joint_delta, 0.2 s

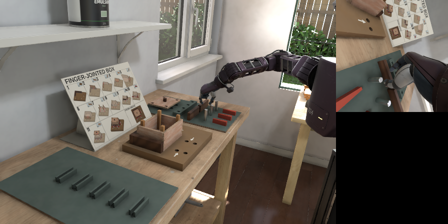R joints 114 96 -124 121 44 -61 36, 403 -442 110, -3 -33 -94, 100 -8 0, 14, tips 12 20 104, 13 58 105, 5 36 62, -9 33 55, -18 34 49. Torso joints 710. Base. Camera 614 817 549, -2 -93 -37, -100 0 5

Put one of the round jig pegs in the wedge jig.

R467523531495502522464501t500500500i500500500m500500500r500500500l500500500 T499 B500500500
